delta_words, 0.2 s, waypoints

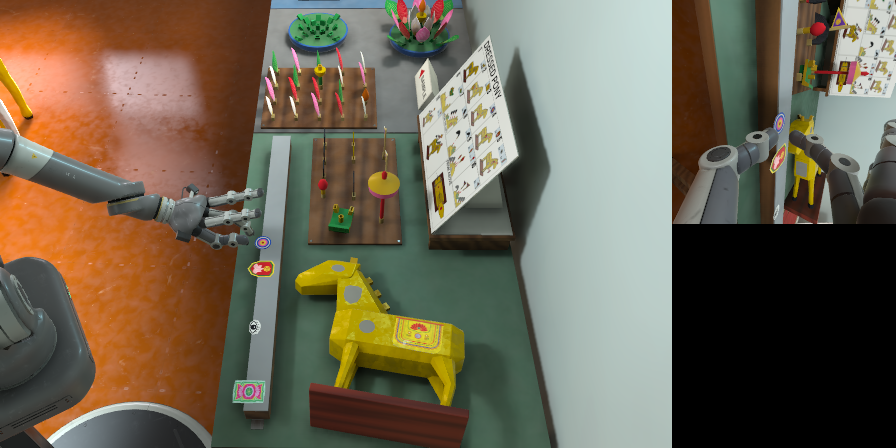R -234 1197 942, 89 46 -1, 46 -89 -1, 13, tips 0 -19 176, 30 125 157, 0 17 178, -30 125 157. Base. Camera 1266, -1 78 63, 100 1 0

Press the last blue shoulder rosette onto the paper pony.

R right 15 down 24 away 1 tipright 3 open 1t500500500i500500500m500499500r500500500 B500500500
